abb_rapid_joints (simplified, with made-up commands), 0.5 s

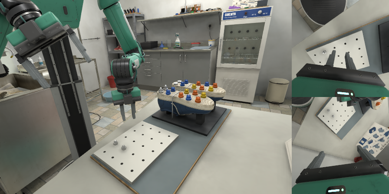R joints 24 5 -36 116 24 -102 60, 517 12 365, 31 36 -88, 15 90 42, 110. L joints -2 23 -28 108 19 -95 22, 392 203 113, -1 0 -100, 19 98 0, 32. Torso joints 901. Base. Camera 952 9 439, -82 42 -38, 48 88 -7
T_ROB_R: MoveAbsJ [23.9,5.1,-35.6,115.9,24.3,-102.3,60.3], v10, fine, tool0;
T_ROB_R: g_MoveTo 110.0;
T_ROB_L: MoveAbsJ [-1.8,23.0,-28.5,108.4,19.4,-95.0,22.1], v10, fine, tool0;
T_ROB_L: g_MoveTo 32.1;
Set_torso [901.2];
Set_base [0.0,0.0,0.0];

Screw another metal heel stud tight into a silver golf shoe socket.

T_ROB_L: MoveAbsJ [-0.1,10.2,-28.0,97.5,8.9,-92.3,39.9], v200, fine, tool0;
